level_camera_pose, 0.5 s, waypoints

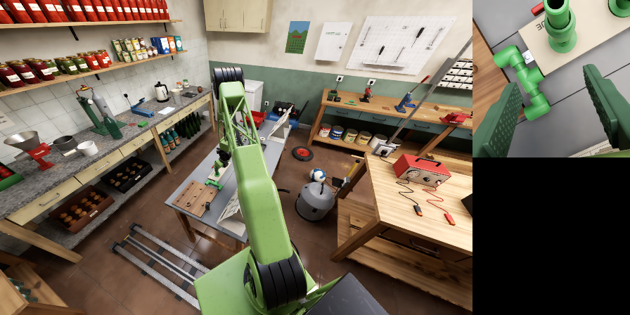R -131 887 857, -30 92 25, 67 1 75, 63. Base. Camera 1041, 0 67 74, 100 0 0
R467722464470592525567501575063 B500500500

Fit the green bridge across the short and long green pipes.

R464747450462593505543513589063
